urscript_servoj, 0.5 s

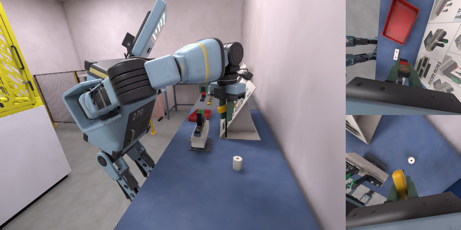R joints 134 25 -96 80 -73 95 0, 555 -133 209, 0 0 -100, 81 -58 0, 17. L joints 140 52 -93 120 113 -97 -17, 400 220 220, 0 0 -100, 100 6 0, 24. Torso joints 425. Base. Camera 595 -678 430, -39 85 -35, 92 38 -10
servoj([2.3382, 0.4367, -1.6761, 1.3939, -1.2733, 1.6620, 0.0078]) # right
rq_move(215) # right
servoj([2.4509, 0.8994, -1.6161, 2.0878, 1.9670, -1.6947, -0.3001]) # left
rq_move(200) # left
set_torso([0.425])
set_base([0.000, 0.000, 0.0000])

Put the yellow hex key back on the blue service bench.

servoj([2.2193, 0.3974, -1.6486, 1.2283, -1.3800, 1.6462, -0.7948]) # right
rq_move(255) # right
servoj([2.4512, 0.8999, -1.6155, 2.0884, 1.9681, -1.6946, -0.2997]) # left
rq_move(255) # left
